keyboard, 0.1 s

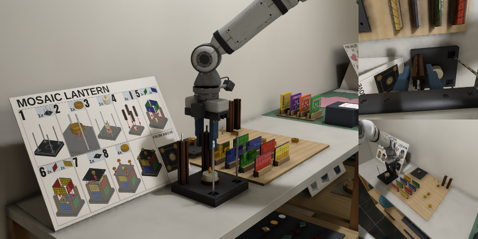R 65 318 1003, 0 100 0, 74 0 -67, 32. Camera 423, -1 24 97, 100 2 0

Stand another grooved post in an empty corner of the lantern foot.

> r14
